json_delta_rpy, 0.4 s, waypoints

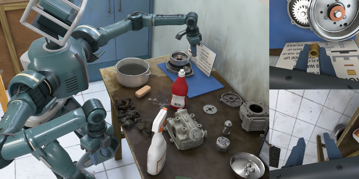R 388 -315 178, 1 0 -100, 25 97 0, 40. L 502 592 117, 16 8 -98, -49 87 0, 21. Base. Camera 762 -902 1001, -30 73 -61, 92 38 0

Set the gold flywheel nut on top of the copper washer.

{"right": {"position": {"x": -0.1, "y": 0.1, "z": 0.1}}, "left": {"position": {"x": -71.3, "y": -12.3, "z": -1.6}, "rotation": {"roll": -0.2, "pitch": 0.2, "yaw": 0.0}, "grip": 0.00}, "base": {"forward": -0.1, "left": 0.1, "turn_left": 0.0}}
